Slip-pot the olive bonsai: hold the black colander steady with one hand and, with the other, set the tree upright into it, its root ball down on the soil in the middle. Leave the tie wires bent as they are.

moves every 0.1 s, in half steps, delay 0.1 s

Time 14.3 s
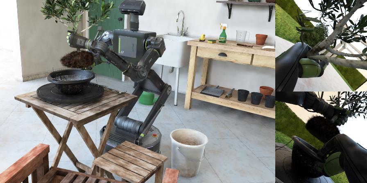C518 R426604672483557419489418444009t515534623i521552625m504563625r487560621l473554609e389618782 L403547651435489576573521565000t534435602i521458564m505460563r490463559l477459549e507602660

Ll502502503
Ll502502503
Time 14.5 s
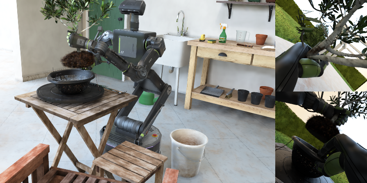C518 R426604672483557419489418444009t515534623i521552625m504563625r487560621l473554609e389618782 L403547651435489576573521565000t534435602i521458564m505460563r490463559l478460550e507602660

Lr500499500l502502503
Ll502502503
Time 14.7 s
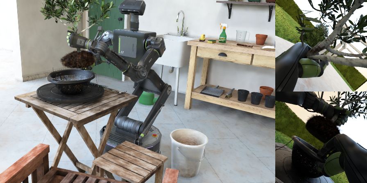C518 R426604672483557419489418444009t515534623i521552625m504563625r487560621l473554609e389618782 L403547651435489576573521565000t534435602i521458564m505460563r490463559l478460552e507602660

Lt500497498l502502503
Ll501503503
